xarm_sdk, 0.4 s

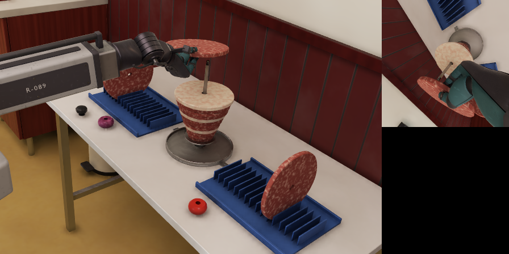R 715 -258 367, 99 2 15, 15 -13 -98, 8, tips 13 34 122, 17 57 121, 4 57 122, -12 57 119, -27 63 107. Base. Camera -418 -869 886, 76 40 -52, 51 -86 7
arm.set_servo_cartesian([715.0, -257.6, 366.9, -81.3, -7.6, -89.9])
arm.set_gripper_position(76)
arm.move_thumb(12.9, 33.6, 122.3)
arm.move_index(16.9, 56.9, 121.3)
arm.move_middle(4.1, 57.0, 122.2)
arm.move_ring(-12.1, 56.6, 118.8)
arm.move_little(-27.1, 63.5, 107.2)
base.move(0.0, 0.0, 0.0)

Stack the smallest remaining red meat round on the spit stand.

arm.set_servo_cartesian([701.3, -291.4, 370.3, -73.9, 0.4, -95.3])
arm.set_gripper_position(0)
arm.move_thumb(21.5, 69.9, 102.0)
arm.move_index(19.4, 38.7, 114.6)
arm.move_middle(4.9, 47.1, 118.0)
arm.move_ring(-11.8, 54.8, 118.4)
arm.move_little(-27.2, 63.5, 107.2)
base.move(0.0, 0.1, 0.0)
